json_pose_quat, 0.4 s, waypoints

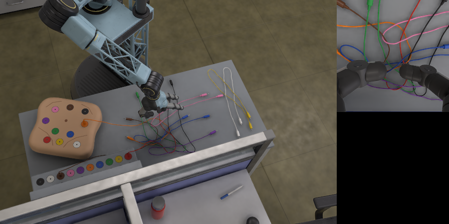R 259 610 136, -8 4 -100, -91 41 9, 16, tips 0 -21 158, 30 125 157, 0 19 160, -30 124 157. Base. Camera 952 1187 1811, -39 -28 -88, -67 74 6
{"arm": {"position": [0.259, 0.610, 0.136], "rotation": [0.021, 0.542, -0.840, -0.038], "gripper": 0.016, "thumb": [0.000, -0.021, 0.158], "index": [0.030, 0.125, 0.157], "middle": [0.000, 0.019, 0.160], "ring": [-0.030, 0.124, 0.157]}, "base": [0.000, 0.000, 0.000]}

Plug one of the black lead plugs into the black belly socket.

{"arm": {"position": [0.121, 0.583, 0.037], "rotation": [0.014, 0.389, -0.920, -0.041]}}
